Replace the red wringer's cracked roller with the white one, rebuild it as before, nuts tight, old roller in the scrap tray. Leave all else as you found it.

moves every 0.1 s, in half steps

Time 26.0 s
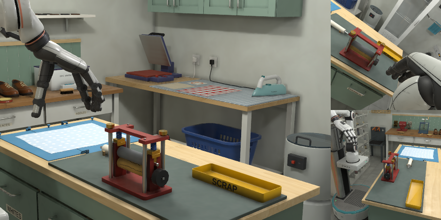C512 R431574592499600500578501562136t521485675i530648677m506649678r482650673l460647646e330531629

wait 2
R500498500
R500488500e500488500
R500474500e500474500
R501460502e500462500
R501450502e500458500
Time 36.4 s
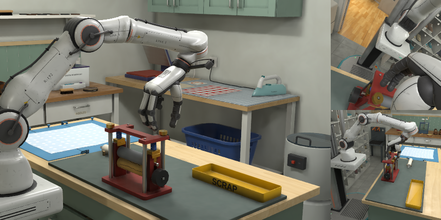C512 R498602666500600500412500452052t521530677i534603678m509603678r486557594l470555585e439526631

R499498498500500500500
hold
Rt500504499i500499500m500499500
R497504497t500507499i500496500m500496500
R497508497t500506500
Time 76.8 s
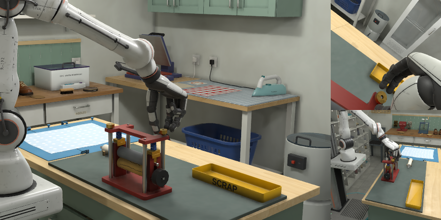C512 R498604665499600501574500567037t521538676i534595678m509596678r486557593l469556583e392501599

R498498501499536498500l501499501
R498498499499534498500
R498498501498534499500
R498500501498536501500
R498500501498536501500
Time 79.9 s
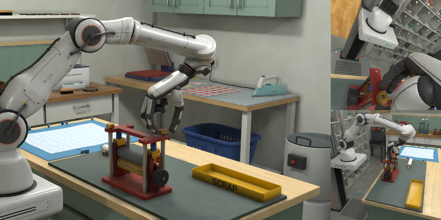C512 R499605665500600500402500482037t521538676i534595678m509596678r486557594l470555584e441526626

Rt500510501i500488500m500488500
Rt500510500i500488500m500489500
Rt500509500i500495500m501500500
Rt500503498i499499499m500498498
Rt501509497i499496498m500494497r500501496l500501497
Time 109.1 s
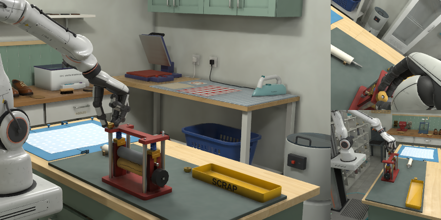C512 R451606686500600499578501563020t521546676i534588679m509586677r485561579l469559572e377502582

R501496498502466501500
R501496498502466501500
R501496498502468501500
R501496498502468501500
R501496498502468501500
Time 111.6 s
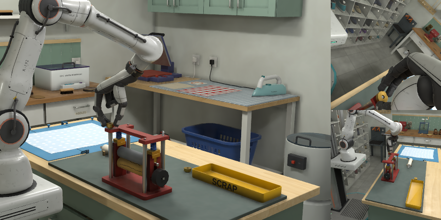C512 R452606686500600500406500535021t520545677i534588679m509587678r485561579l469559572e411506617

R499498496500520500500t500499500i500501500m500501500
R499498498500534500500t501499500i500502500m500501500
R499498498500550500500t501498500i500502500m500502500
R499496496502566499500t501498500i500503500m500502500
R499496496502582499500t501493499i500508499m500508499r500499502l500499502
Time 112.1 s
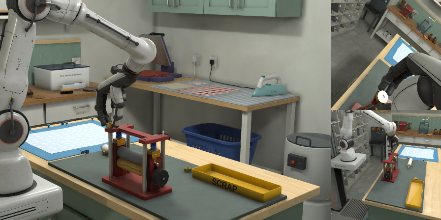C512 R452606686499600499431500572028t521542677i534591679m509590678r485561579l469559572e404503611

R499494496502594499500t500494499i500506499r500497509l501497508
R499494496502592499500t500496500m500504500r500499507l501498505
R497494497503586497500r500499504l502497505
R498496499503578497500i500499500r500500503l501498504
R498496499503570497500l501498504
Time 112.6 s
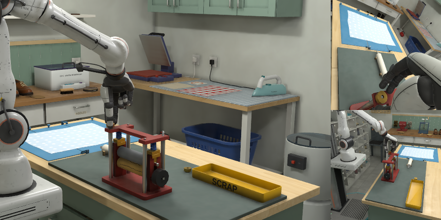C512 R452605686499600500503500600038t521537677i534596678m509596678r486558589l470555581e384500596

R498496499501560498500r500500503
R498496499499552498500r500500503l500500502
R500496500501546498500r500500503l500501502
R500498500501542498500
R498498501499538498500r500499502
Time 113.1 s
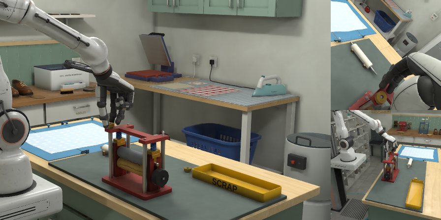C512 R451605686499600500547500588038t521537677i534595678m509596678r486558593l469555584e375502586

R498498501499534498500
R498498501500534500500
R498498499500534500500
R499498498499534498500
R500500500499536498500
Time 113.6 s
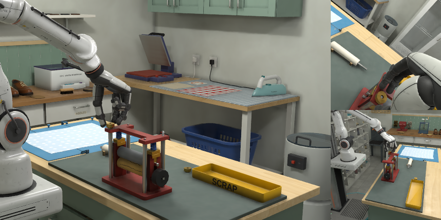C512 R451605686500600500573500568038t521537677i534595678m509596678r486557594l470555584e375503582

R500500500500538500500
R500500500498542501500
R500500500498550501500
R500500500498558501500
R500500500498570501500
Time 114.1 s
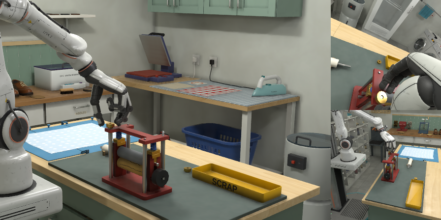C512 R451605686499600501596500527038t521537677i534595678m509596678r486557594l470555584e380502584

R498502501498584501500
R499502502498594501500
R501502502496602501500
R500504500497604503500
R499504498497606503500
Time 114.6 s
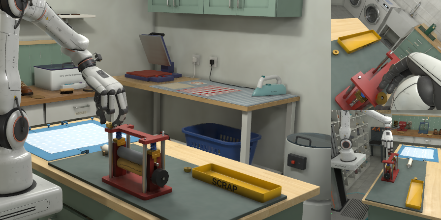C512 R452605686501600502580500440038t521537677i534595678m509596678r486557594l470555584e390501608

R499504498497608505500
R500504500497606505500
R499504498497604505500
R499504498499606504500
R499504498501608504500
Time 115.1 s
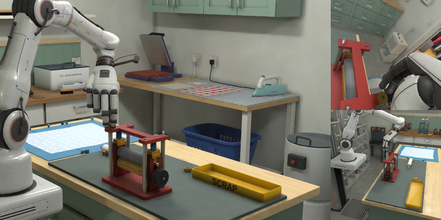C512 R452605687502600500493501400038t521537677i534595678m509596678r486557594l470555584e403509631

R499502498501608504500
R499500498502608506500
R499500498502606506500
R501500498503594503500
R499498496503572503500
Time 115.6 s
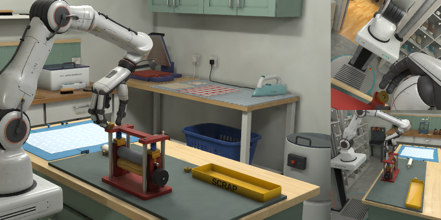C512 R452606686501600499416500446038t521537677i534595678m509596678r486557594l470555584e415513633

R497496497505544503500
R498498499505518503500
hold
hold
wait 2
R499498498500500500500t501504500i500496500m500497500
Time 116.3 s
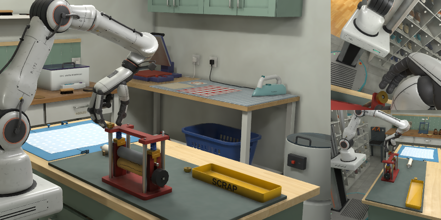C512 R452606687500600500409500458038t521537677i534595678m509596678r486557594l470555584e416512630

Rt501509500i500491500m500491500
Rt500512500i500488500m500488500
Rt500501500i500499500m500499500
Rt500504499i499498499m500501499r500500498l501500499
Rt501510497i498496498m500498498r500500496l501501496
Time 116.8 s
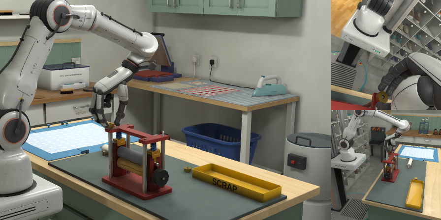C512 R452606687500600500409500458024t521544677i534589678m509589678r486557593l470555584e416512630

R499498498500498500500t501514495i498493497m500495497r500500496
R499498498500488500500i499492498m500495498r500500496l501501496
R497498497500474500500t502514496i499490497m500493498r500500496l501501497
R497496497500456500500r500501496l501501497
R497498497499438498500r500501496l500501497
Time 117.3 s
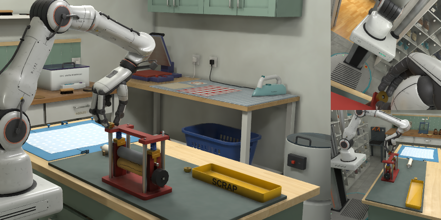C512 R452606687499600500419500442020t522545676i534587678m509586677r486558587l470557578e415513632

R498498499499416498500t501515496m500496498r500501496l500501497
R498498499499400498500
R497498497499394498500i499492498r500501496l500501497
R497498497499392498500
R499498496499394498500
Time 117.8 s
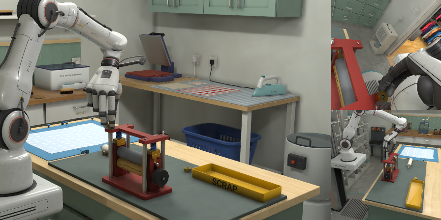C512 R452606687499600501496501400020t522545676i534588678m509586677r486559581l469559573e404509632

R499496496499392496500t500515496r499502498l500501499
R499496496499392496500
R499496496499394498500
R499496496501392498500
R499496496503394497500
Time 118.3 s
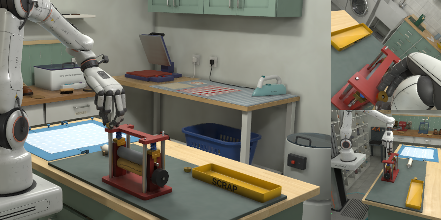C512 R452606687499600499583500445020t522546676i534588678m509587677r486560579l469560572e391502611

R499496496504398499500
R501496496504402499500
R501494496503410497500
R499494496503420497500
R501496498504432499500
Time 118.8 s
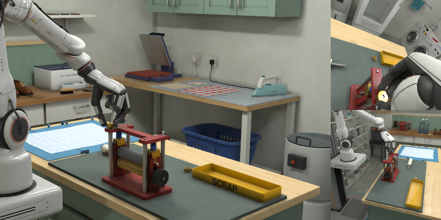C512 R451606686500600498596501529020t522546676i534588678m509587677r486560579l469560572e381501586

R501496498504444501500
R501494498504452501500
R501494498504458499500
R501496498504464499500
R501494498502466501500
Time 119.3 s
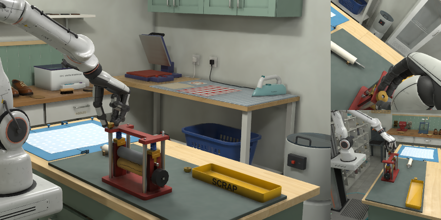C512 R451606686500600499573501568020t522546676i534588678m509587677r486560579l469560572e375502582

R502494499502466501500
R502496499504468501500
R503494497504468499500
R504494499502466499500
R502496499500464500500
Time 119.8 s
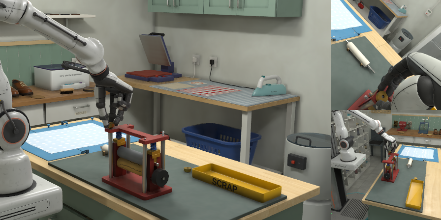C512 R451606686500600500548500588020t522546676i534588678m509587677r486560579l469560572e375502585

R502496499501462502500
R502496499502458501500
R502496499502452501500
R502496499500446500500
R502496499500438500500
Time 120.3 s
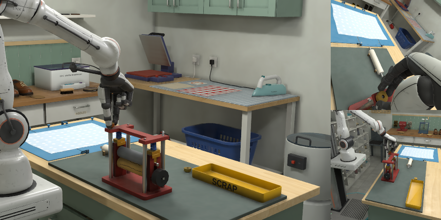C512 R451606686501600500506500600020t522546676i534588678m509587677r486560579l469560572e381501593

R502496499501430502500
R502496499501420502500
R502498499499410502500
R500498500499402502500
R500498500499398502500
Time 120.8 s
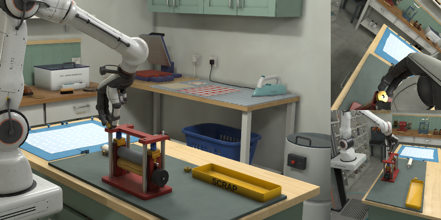C512 R452606686501600501433500575020t522546676i534588678m509587677r486560579l469560572e400502607

R500498500497414503500
R498498499497434503500
R498498499496464501500
hold
R497498497498498501500
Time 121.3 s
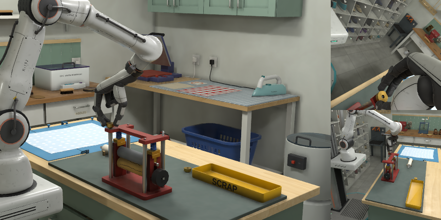C512 R452605686500600501406500533020t522546676i534588678m509587677r486560579l469560572e411506617

hold
hold
R498498499498504501500t500511497i498492498m499496499
R497498497498510501500t500504499i499497499m500498500
R499498496500522500500t500499500i500501500m500501500
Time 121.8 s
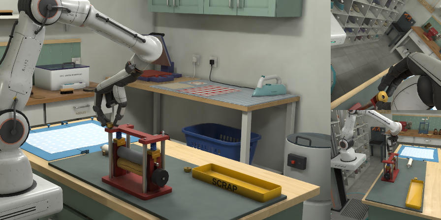C512 R452605686500600500407500538021t521545676i534588678m509587677r486560579l469560572e411506617

R499498496500534500500i500502500m501502500
R499496496500550500500t501499500i500502500m500502500
R499496496502564499500t501499500i500503500m500502500
R499496496502582499500t501496500i500506500m500505500r500499501l500499501
R499496496502594499500t500494500m500506500r500500505l501497504
